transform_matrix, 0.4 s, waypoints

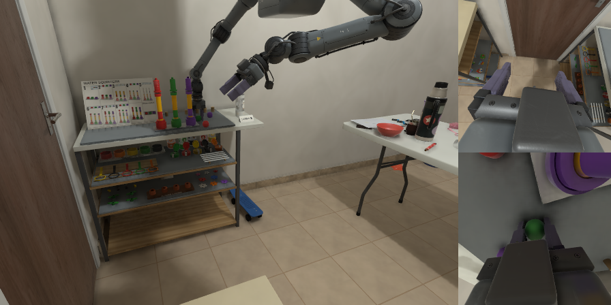R 344 -460 848, 0 0 -100, 100 -2 0, 38. L 357 321 1162, 78 0 -62, 0 -100 0, 94. Base. Camera 587 1146 1326, -25 -88 -41, -96 27 0
right matrix: 0.017 1.000 -0.001 0.344 1.000 -0.017 0.000 -0.460 0.000 -0.001 -1.000 0.848; gripper: 0.038
left matrix: 0.622 0.001 0.783 0.357 0.001 -1.000 0.001 0.321 0.783 0.000 -0.622 1.162; gripper: 0.094
base: 0.000 0.000 0.000

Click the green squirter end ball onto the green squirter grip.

right matrix: 0.018 1.000 0.000 0.345 1.000 -0.018 0.000 -0.461 0.000 0.000 -1.000 0.872; gripper: 0.000
